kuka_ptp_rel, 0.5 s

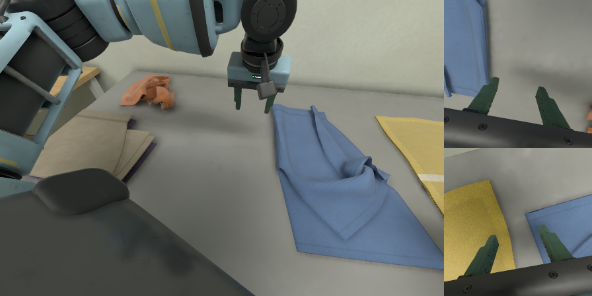R joints 133 60 -93 110 -85 92 -153, 500 -311 54, 2 1 -100, -39 92 0, 66. L joints 147 35 -96 103 93 -91 86, 554 165 143, 26 9 -96, -33 94 0, 60. Torso joints 281. Base. Head 32 48. Camera 218 42 379, 56 35 -75, 53 -85 0

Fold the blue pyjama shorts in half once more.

R: PTP_REL {A1 3.25, A2 -7.65, A3 -0.03, A4 -6.91, A5 2.01, A6 0.56, A7 -1.03}
R: GRIP(61.0)
L: PTP_REL {A1 -3.28, A2 -13.08, A3 -3.52, A4 -17.25, A5 -11.66, A6 8.23, A7 -6.87}
L: GRIP(53.4)
SET_torso({t1 -0.8})
